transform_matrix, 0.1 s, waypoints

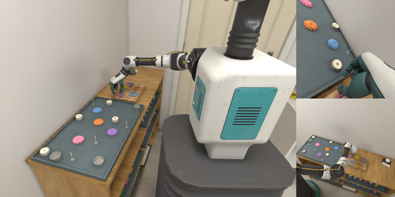R 415 -586 80, 2 1 -100, 93 36 3, 11, tips 15 28 125, 15 64 125, 6 43 74, -10 41 66, -21 39 59. Base. Camera 234 415 650, -3 -85 -52, -100 1 4
matrix: -0.364 0.931 0.025 0.415 0.931 0.364 0.010 -0.586 0.001 0.027 -1.000 0.080; gripper: 0.011; thumb: 0.015 0.028 0.125; index: 0.015 0.064 0.125; middle: 0.006 0.043 0.074; ring: -0.010 0.041 0.066; little: -0.021 0.039 0.059
base: 0.000 0.000 0.000

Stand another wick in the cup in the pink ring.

matrix: -0.395 0.918 0.030 0.436 0.919 0.395 0.015 -0.506 0.002 0.034 -0.999 0.085; gripper: 0.002; thumb: 0.016 0.036 0.122; index: 0.017 0.055 0.123; middle: 0.006 0.044 0.074; ring: -0.010 0.041 0.065
